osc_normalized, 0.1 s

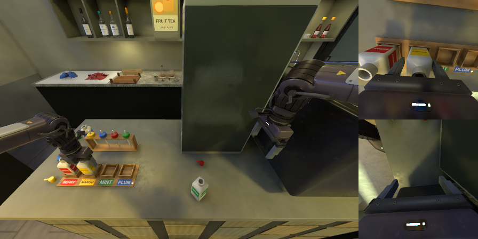R 464 -340 262, 0 0 -100, 100 -3 0, 110. L 475 476 81, 1 0 -100, 0 -100 0, 72. Base. Camera 142 1 647, 78 0 -63, 0 -100 0

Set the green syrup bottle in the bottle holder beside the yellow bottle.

[0.000, 0.000, 0.000, 0.000, 0.000, 0.000, -1.00, -0.002, -0.001, 0.033, 0.000, 0.000, 0.000, -0.30, 0.000, 0.000, 0.000]
